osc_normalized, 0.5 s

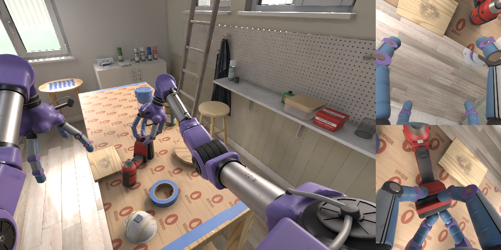R 765 -323 1035, 9 47 -88, 98 -21 -2, 45, tips 0 -42 176, 22 -10 172, -7 23 174, -24 12 172. L 737 7 1139, 0 0 -100, -42 -91 0, 195, tips 0 110 179, 110 0 179, 0 -110 179, -110 0 179. Camera 89 -55 1551, 66 -52 -54, -62 -78 0

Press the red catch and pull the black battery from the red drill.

[0.000, 0.002, -0.004, -0.003, -0.020, -0.006, 0.69, 0.000, 0.000, 0.000, 0.000, 0.000, 0.000, 0.002, 0.003, 0.008, -0.004, 0.001, 0.007, 0.000, 0.000, 0.000, 0.000, 0.000, 0.000, -1.00, 0.000, 0.000, 0.000, 0.000, 0.000, 0.000, 0.000, 0.000, 0.000, 0.000, 0.000, 0.000]
